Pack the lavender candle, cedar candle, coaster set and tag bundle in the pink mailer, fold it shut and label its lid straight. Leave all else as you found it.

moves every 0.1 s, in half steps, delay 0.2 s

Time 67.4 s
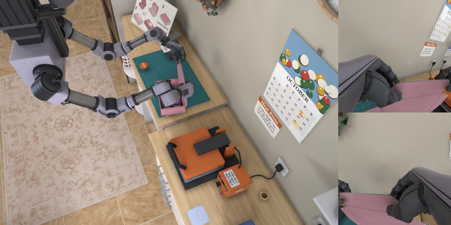C556 R514807504494561579599491514012t515533624i521558625m505560625r489540566l473538560e413798458 L507807549517561423401509486007t515464625i522440625m505443626r489460566l473462559e398797562

R500500500500500496500t500504500i500495500m500495500 L500498500500500496500t500495500i500505500
R497500499501500493500t500504500i500500499m500495500 L498500501501500493500t500499499i500505500m500501499
R493500499502500484500t500504500m500495500 L494502500502500484500t501491497i500503499m500504498r500500499
R490502498503500477500t499500500i500497499m500500499 L490502498502500478500t503478491i499508496m500509495r500500497l500500498
R487504499506500472500t501511496i499491498m500496497r500500498l500500498 L487504499504500472500t504468485i499513493m500514492
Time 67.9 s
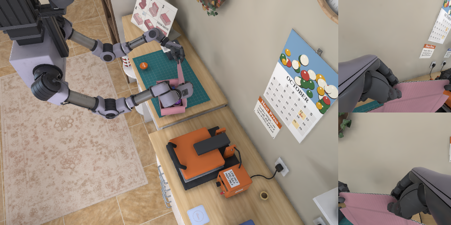C556 R514807504498561579598485514001t515538624i521555625m505553625r489540566l473538560e412799458 L507807549520561423402515486000t515462625i521446626m505447626r489460566l473462559e397798562

R486504497504500468500t502522490i499485495m500491494r500500497 L487504499504500468500t504468484i499515493m500515492r500500497l500500497
R484506498505500465500t504528486i498482492m500487493r500500497l500500497 L487504499505500465500i499516493r500500497
R484506498504500464500i498481492r500500497 L484506498504500464500t504470485r500500497l500500498
R484508498504498464500t503526487i498480491r500500497l500500498 L484508498504502462500r500500497l500500498
R485510500504498464500m500489494r500500497l500500498 L487510499506502463500i499517492r500499497l500500498
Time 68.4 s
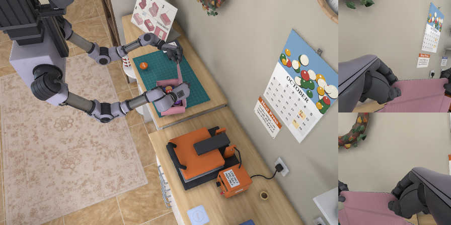C556 R511807504514556582590458513000t516541623i521554626m505551624r489540563l473538557e404806455 L504807548537556426410541487000t515458624i521445625m505448625r489460562l473462556e388805562

R487512499504496464500r500500497l500500498 L488510498507502465500
R488514498503496464500r500501497l500500498 L488512498507504465500m500513492r500499498l500499498
R491516499501496465500 L493516499508504466500
R494520500500494468500t501525488i498478490r500501498l500501498 L496518500509504470500t502471486i498519491r500499498l500499498
R496522502499494470500 L497522499510506472500
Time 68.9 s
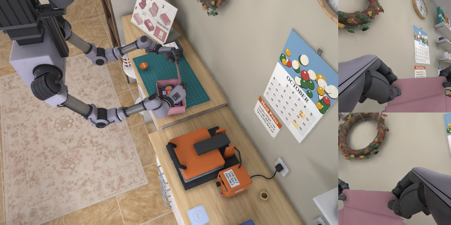C556 R509808503528547584573433513000t517541623i521555626m505551624r489540559l473538555e398810450 L502808548551547428426567491000t516458624i521443626m505449625r488459558l473462553e381809565

R498526501496494474500 L499524498512506476500
R498528501495494476500t501524488r500501499l500501498 L498526501511506478500t501473486i498520491m500515491r500499499l500499499
R496530502495494478500 L497526499511506478500
R496528502496494480500 L497524499509506481500
R496524500495496483500 L498520501509504485500t503472486i499517493l500499500
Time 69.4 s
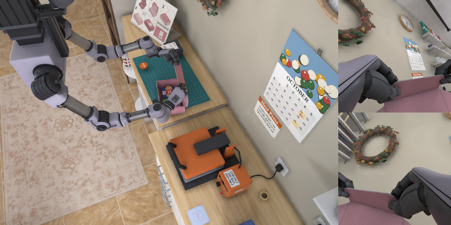C556 R509811503537538585550415517000t516541623i521554626m505552624r488542557l472539552e401809445 L502812548559539430447585502000t515457624i521444625m505447626r488457556l472461551e382808571

R497516499496498491500i499482491r500501499l500501500 L498514501505502491500
R497512499
hold
Lt504470485i499514494
R496510500t503521491i499487494m500491495 L496506502t503477490i499511496m500513494
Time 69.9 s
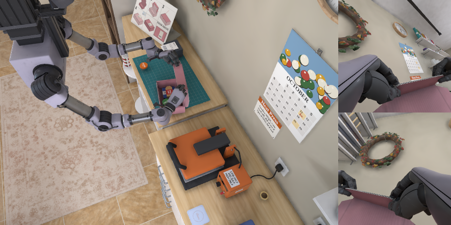C556 R509814504539536585540411519000t514540623i521552625m505552624r488543555l472540551e404807443 L502814548562536430456589507000t514459624i521447625m505447625r488457555l472459551e384806573

R490512498496498500500t501507498i500496499m500497499 L489510500503502503500t501492497i500504498m500505498
R481516495494496500500t500499500i500501500m500500501 L478516500506504504500t500501500i500500499m500500499
R474518494492496501500m500501500 L472520501509506505500i500499500m500499500
R471520493489496500500t500500499 L470524500509506505500i500499500
R471524493489494500500t500500499i500501500m500499499 L468526500510506504500t500500499i500499500m500502499
R469528493490494502500t500498499i500502499m500499498 L469532498510506504500t500502499i500498499m500502498
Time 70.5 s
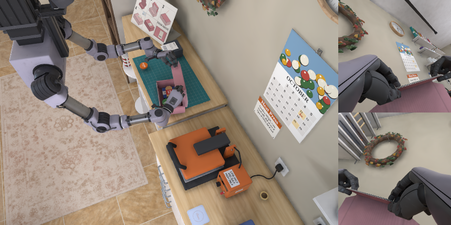C556 R505816502538539584539411524003t514538624i521554626m505557626r488543555l472540551e401809442 L498816548560540430455588512003t514461625i521444625m505442627r488457555l472459551e382807573

R472532494492496501500t501494500i501509499m500502498r500499503l500499502 L471534497508504503500t501507499i501493500m500501497r500501503l500501502
R472536496494498500500t501490500i501511500m500504498r500497506l500499504 L472538496t502510499i501490500m500500496r500501505l501502505
R477536497496498502500t502488500i501511501m500505498r500497507l500499504 L477538497503502503500t503513499i501489501m500498496r500501506l501503506
R483534496t502490500m500503498r500499506l500499505 L482536499t502511499r500501506l500502505
R493526499t501497500r500500504l500499504 L491530499t501505500r500501505l500501504
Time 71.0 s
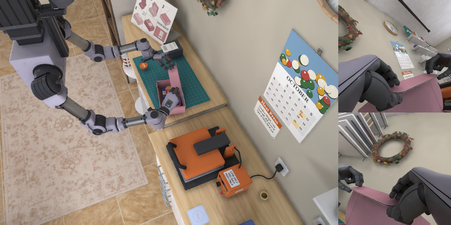C556 R499821501536544582537412531020t514530624i522562625m505567626r488542558l472539553e395812440 L491822548558544431455587519020t514469624i522438625m505431627r488458558l472461553e376810574

R497522499t500502501r500500503l500499503 L496526502500500504500t499499501i500499500r500501504
R499516498499500507500t499504501m500498500l500499502 L499518503498500510500t499496501m500504499
R500508496500500515500 L499512503496500517500i500501500m500504499
R500500496499500524500m500498501 L500504504495500526500m500505499
R498494494499502533500m500498501 L496496506493498531500
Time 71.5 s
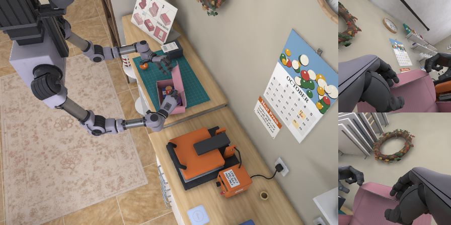C556 R496828500534546582540414532030t515524625i522568626m505571624r489540566l473538559e394812439 L489828548555547431451585519030t515476624i522431625m505429624r489460566l473463559e375811574

R498490490498504538500m500498501 L495492509491498536500m500503500
R499490487500504537500 L496490512489496537500m500499502
R503488481504506535500 L499488520488494533500m500498502
R505490476506506536500 L499488524483494533500
R508492473506508536500m500501500 L501492528483492533500
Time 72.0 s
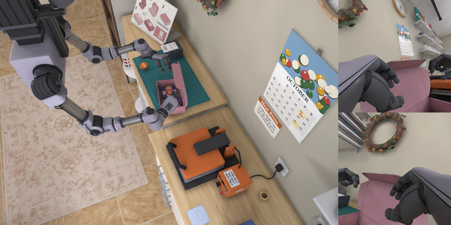C556 R496827497520555581565431531028t515525625i522568626m505568625r489540566l473537559e392813440 L487827550541555428428568511027t515475624i522432625m505433625r489460566l473463559e373812572

R514492471509508537500 L504492531481492534500
R523496467510510535500 L512496539481490532500
R533502460510514535500 L522500547480486530500
R545504458511516532500 L533504553481484527500
R551508455511518532500 L536508556481482527500
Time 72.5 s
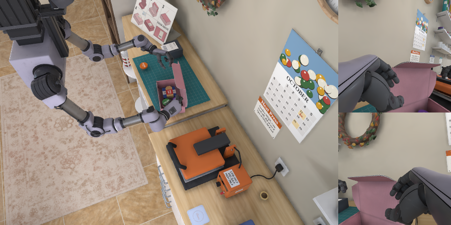C556 R499825489508553584586454521028t515525625i522568626m505569625r489540566l473537559e393812438 L488826559531553421411545495028t515475624i522432625m505432625r489460566l473463559e373811575

R553508454511518532500 L539508558481482527500
R550510458513520531500 L537510554479482528500
R543512474513520531500 L536514539481482527500
R537516489510518530500 L530518520480482525500
R529520501509516527500 L526518505481482523500
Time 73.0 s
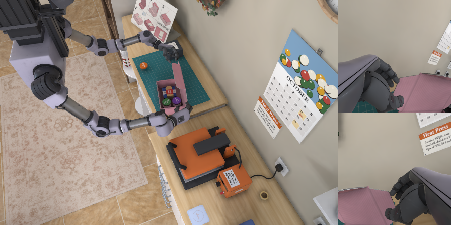C556 R512827479508545589598480502028t515525625i522568626m505569625r489540566l473537559e402807434 L498827573531545416405519475028t515475624i522432625m505432625r489460566l473463559e382805581

R520518507509514522500 L522516500486486519500
R509510507505508513500 L513510499494492511500
L504506500498496505500
hold
R500502500500500500500 L499500498
